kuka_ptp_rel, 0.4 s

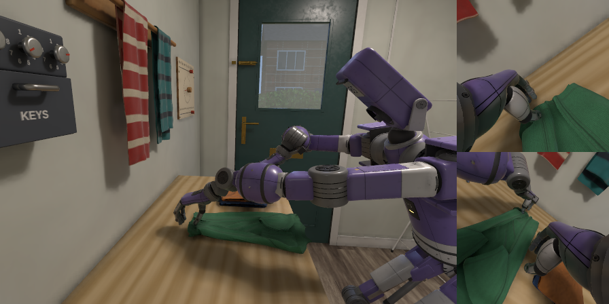R joints 113 46 -72 124 56 -87 70, 512 -96 117, 0 6 -100, 100 9 0, 30, tips 14 24 125, 21 69 125, 4 70 125, -13 70 121. L joints 116 5 -93 37 62 -38 39, 788 22 34, 20 -8 -98, -97 13 -21, 28, tips 15 -25 125, 21 -68 125, 4 -68 125, -13 -69 122. Torso joints 336. Base. Camera 615 787 449, 5 -98 -21, -100 -6 2

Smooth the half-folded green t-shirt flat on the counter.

R: PTP_REL {A1 -0.08, A2 -0.02, A3 -0.06, A4 -0.03, A5 -0.08, A6 0.06, A7 0.01}
R: GRIP(30.6)
L: PTP_REL {A1 4.39, A2 5.53, A3 -2.67, A4 10.52, A5 0.16, A6 -3.57, A7 5.32}
L: GRIP(28.5)
